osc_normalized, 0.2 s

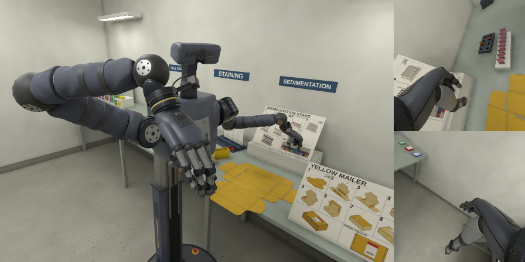R 426 -330 533, 0 0 -100, 100 0 0, 96, tips 15 -12 123, 21 106 124, 4 106 125, -13 107 122, -28 104 102. L 272 658 215, -6 10 -99, -71 -70 -3, 14, tips 15 -26 125, 15 -67 125, 6 -44 74, -10 -40 66, -21 -40 59. Base. Camera 713 -596 777, -67 65 -36, 69 72 2

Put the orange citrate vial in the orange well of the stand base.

[0.000, 0.000, 0.000, 0.000, 0.000, 0.000, -1.00, 0.000, 0.000, 0.000, 0.000, 0.000, 0.000, 0.000, 0.000, 0.000, 0.000, 0.000, 0.000, 0.000, 0.000, 0.000, 0.000, 0.000, 0.000, 0.000, 0.000, 0.000, 0.71, 0.000, 0.000, 0.000, 0.000, 0.000, 0.000, 0.000, 0.000, 0.000, 0.000, 0.000, 0.000, 0.000, 0.000, 0.000, 0.329, 0.000, 0.003]
